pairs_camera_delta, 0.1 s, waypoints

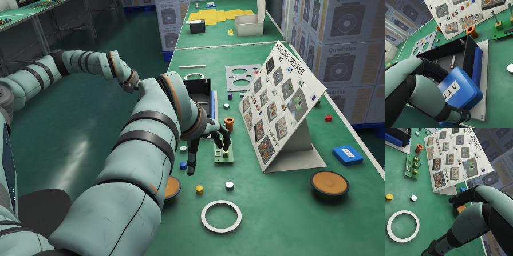R 30 59 589, 9 83 55, 66 -46 59, 81, tips 13 -10 103, 18 89 104, 3 90 105. L -136 -68 980, 8 83 55, -76 41 -51, 55, tips 13 -6 105, 17 -73 105, 3 -73 105. Base. Camera 612, -9 -83 -54

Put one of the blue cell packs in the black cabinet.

R: position x=-1 y=+0 z=-1 rotation rx=-0.1 ry=+0.4 rz=-0.7 thumb thumb_x=+0 thumb_y=+0 thumb_z=+0 index index_x=+0 index_y=+0 index_z=+0 | L: position x=-1 y=-1 z=+0 rotation rx=-0.4 ry=-0.3 rz=-0.7 grip=-15 thumb thumb_x=+1 thumb_y=-21 thumb_z=-2 index index_x=+0 index_y=+14 index_z=-1 middle middle_x=+0 middle_y=+8 middle_z=-1 | base forward=+110 left=+56 turn_left=+3.4
